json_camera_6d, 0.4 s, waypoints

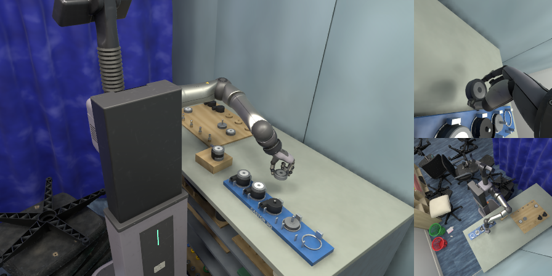R 271 128 1109, -5 86 50, 100 7 -1, 29, tips 13 10 104, 13 67 105, 5 38 53, -8 37 46. Base. Camera 763, 4 -86 -51
{"arm": {"position": [0.271, 0.128, 1.109], "rotation": [0.038, -0.502, 0.864, 0.998, 0.066, -0.006], "gripper": 0.029, "thumb": [0.013, 0.010, 0.104], "index": [0.013, 0.067, 0.105], "middle": [0.005, 0.038, 0.053], "ring": [-0.008, 0.037, 0.046]}, "base": [0.000, 0.000, 0.000]}

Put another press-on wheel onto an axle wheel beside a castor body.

{"arm": {"position": [0.239, 0.183, 1.027], "rotation": [0.183, -0.485, 0.855, 0.982, 0.139, -0.131], "gripper": 0.014, "thumb": [0.015, 0.028, 0.101], "index": [0.015, 0.048, 0.101], "middle": [0.005, 0.038, 0.053], "ring": [-0.008, 0.037, 0.046]}, "base": [0.000, 0.000, 0.000]}
